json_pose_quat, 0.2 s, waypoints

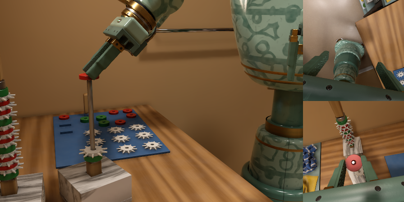R 448 -427 285, 43 -56 -71, -80 -60 0, 35. L 349 4 282, 0 0 -100, -1 -100 0, 110. Base. Camera 977 -145 393, -92 -28 -28, -29 96 1
{"right": {"position": [0.448, -0.427, 0.285], "rotation": [0.168, 0.828, -0.412, 0.341], "gripper": 0.035}, "left": {"position": [0.349, 0.004, 0.282], "rotation": [0.001, -1.000, 0.004, 0.000], "gripper": 0.110}, "base": [0.000, 0.000, 0.000]}

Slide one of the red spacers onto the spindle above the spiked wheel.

{"right": {"position": [0.448, -0.426, 0.225], "rotation": [0.166, 0.826, -0.418, 0.340], "gripper": 0.000}, "left": {"rotation": [0.000, -1.000, 0.000, 0.000]}}
